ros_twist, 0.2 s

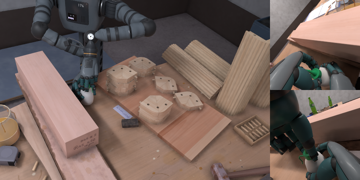R 463 178 51, 59 63 -51, 73 -68 1, 49, tips 17 14 124, 25 75 125, 7 80 124, -10 43 56, -22 42 51. L 459 172 102, 0 1 -100, -97 -23 0, 23, tips 15 -25 124, 24 -63 125, 7 -64 125, -10 -43 56, -22 -42 51. Camera 1313 502 921, -74 -9 -67, -21 97 10

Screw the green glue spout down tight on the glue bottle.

right_twist: {linear: {x: 0.000, y: 0.000, z: 0.000}, angular: {x: 0.00, y: 0.00, z: 0.00}}
right_gripper: {position: 0.034}
right_thumb: {thumb_x: 0.000, thumb_y: 0.000, thumb_z: 0.000}
right_index: {index_x: 0.000, index_y: 0.000, index_z: 0.000}
right_middle: {middle_x: 0.000, middle_y: 0.000, middle_z: 0.000}
right_ring: {ring_x: 0.000, ring_y: 0.000, ring_z: 0.000}
right_little: {little_x: 0.000, little_y: 0.000, little_z: 0.000}
left_twist: {linear: {x: -0.001, y: 0.009, z: -0.003}, angular: {x: -0.01, y: 0.02, z: -1.18}}
left_gripper: {position: 0.008}
left_thumb: {thumb_x: 0.000, thumb_y: 0.000, thumb_z: 0.000}
left_index: {index_x: 0.000, index_y: 0.000, index_z: 0.000}
left_middle: {middle_x: 0.000, middle_y: 0.000, middle_z: 0.000}
left_ring: {ring_x: 0.000, ring_y: 0.000, ring_z: 0.000}
left_little: {little_x: 0.000, little_y: 0.000, little_z: 0.000}
